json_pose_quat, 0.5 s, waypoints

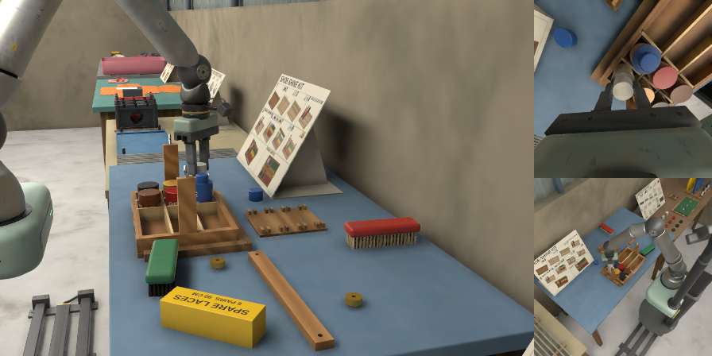R 466 188 98, 1 0 -100, -71 -70 0, 35. Base. Camera 287 -1065 441, 26 92 -28, 96 -27 0
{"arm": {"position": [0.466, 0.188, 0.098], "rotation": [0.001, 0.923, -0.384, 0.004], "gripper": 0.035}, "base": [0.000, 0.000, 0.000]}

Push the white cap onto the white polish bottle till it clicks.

{"arm": {"position": [0.466, 0.188, 0.106], "rotation": [0.002, 0.923, -0.384, 0.004], "gripper": 0.025}}
